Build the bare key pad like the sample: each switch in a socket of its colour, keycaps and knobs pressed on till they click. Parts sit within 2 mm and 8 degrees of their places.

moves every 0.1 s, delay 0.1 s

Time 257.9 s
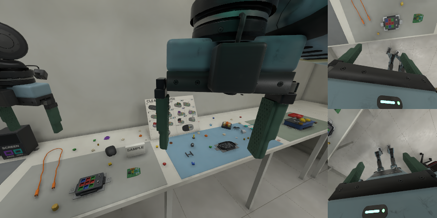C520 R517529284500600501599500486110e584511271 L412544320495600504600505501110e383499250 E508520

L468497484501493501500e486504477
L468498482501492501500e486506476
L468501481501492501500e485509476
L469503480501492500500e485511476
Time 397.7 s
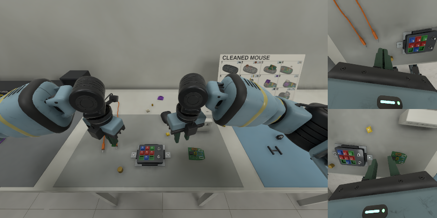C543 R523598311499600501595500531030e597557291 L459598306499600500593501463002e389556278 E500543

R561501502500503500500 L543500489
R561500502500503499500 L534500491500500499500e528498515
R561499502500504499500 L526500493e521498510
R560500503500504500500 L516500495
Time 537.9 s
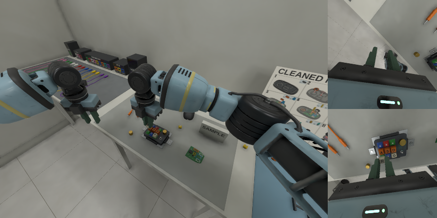C543 R486599329500600500586500448015e556553297 L426598332500600499600500501030e380554271 E500543

R499510499
R500504500
hold
hold
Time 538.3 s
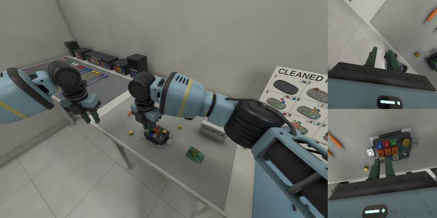C543 R485605328500600500586500448015e556557296 L426598332500600499600500501030e380554271 E500543

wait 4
R499500499500500501500
R499500499500500502500
R500503499
R500506500
hold
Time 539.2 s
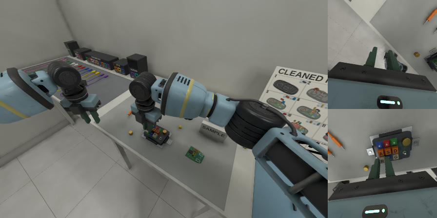C543 R485606327498600500586501448015e557558296 L426598332500600499600500501030e380554271 E500543

R500501500
hold
hold
hold
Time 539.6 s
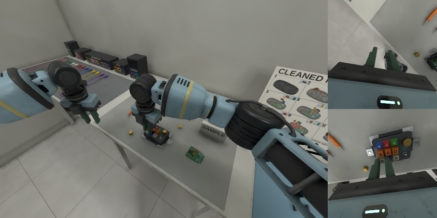C543 R485607327498600500586501448015e557558296 L426598332500600499600500501030e380554271 E500543

hold
R500500500500500500505
hold
hold
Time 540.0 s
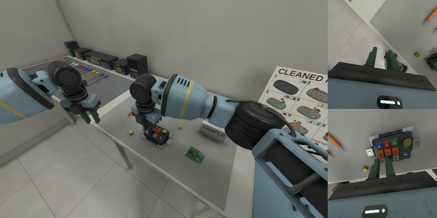C543 R485607327498600500586501448020e557558296 L426598332500600499600500501030e380554271 E500543

hold
R500498500
R500495500
R500494500500500499500
hold
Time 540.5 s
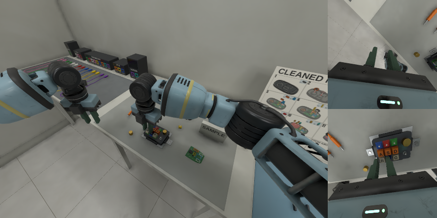C543 R485606327498600500586501448020e557558296 L426598332500600499600500501030e380554271 E500543

R499499500500500499500
R500500500
R500500500500500500480
hold
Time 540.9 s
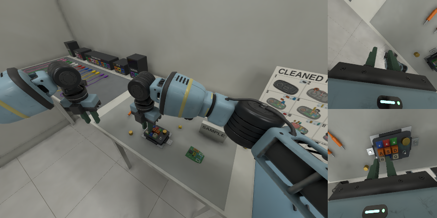C543 R485605327499600500586500448020e556557296 L426598332500600499600500501030e380554271 E500543

hold
hold
R500502500
R500505499
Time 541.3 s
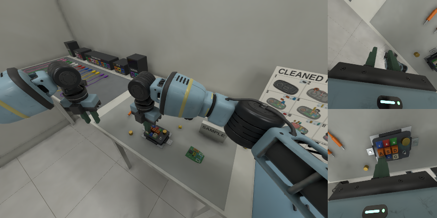C543 R485605327499600500586500448000e556557296 L426598332500600499600500501030e380554271 E500543

R500508500
R500509500
R500511500e500501500
R500514500e501503499
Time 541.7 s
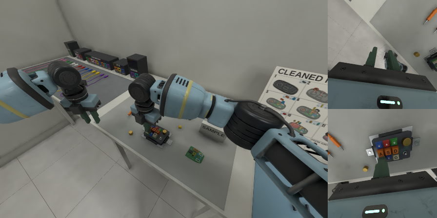C543 R485607327499600500586501448000e556558296 L426598332500600499600500501030e380554271 E500543

R500515500 L500501501
hold
R500514500
hold
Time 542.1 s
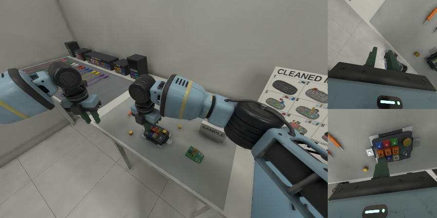C543 R485607328499600500586501448000e556558297 L426598332500600499600500501030e380554272 E500543

hold
R502500499
R507486498499499499530
R522476495500496500500
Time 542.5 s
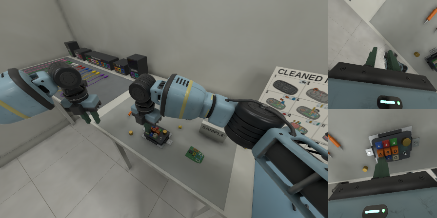C543 R486606327499600500586500449000e557557296 L426598332500600499600500501030e380554271 E500543

R539474490501494500500
R553484486500493500500e555495499
R560495484500492500500e561499494
R563500484500492500500e563502488
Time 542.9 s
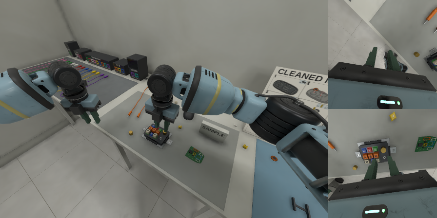C543 R500598323499600500589501455030e573555297 L426598332500600499600500501030e380554271 E500543

R563500483499493500500
R564500482499493499500
R564501482500492499500
R564501483500492500500
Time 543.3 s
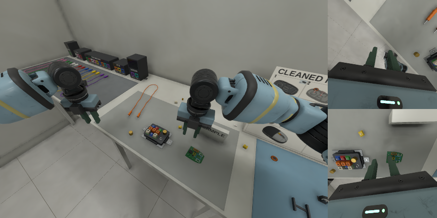C543 R531598315500600500594500467030e600556290 L426598332500600499600500501030e380554271 E500543

R563500483500493500500e554496462
R564500483500493499500e551493458
R563500484500492499500e547492454
R563501489499492500500
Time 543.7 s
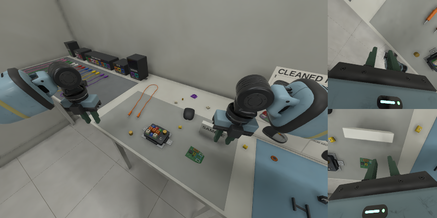C543 R559598308500600500598501478030e624555273 L426598332500600499600500501030e380554271 E500543

R563500496500493500500
R562500508500493499500
R560500519500493499500
R552501524500492500500
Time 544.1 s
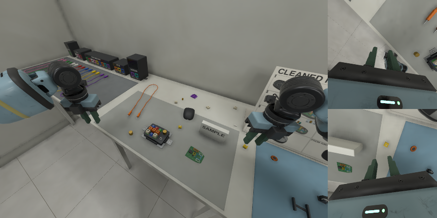C543 R587598309499600500599501489030e639552254 L426598332500600499600500501030e380554271 E500543

R543501523500492500500
R533500518500494499500
R524500513501496499500
R513500507501497499500
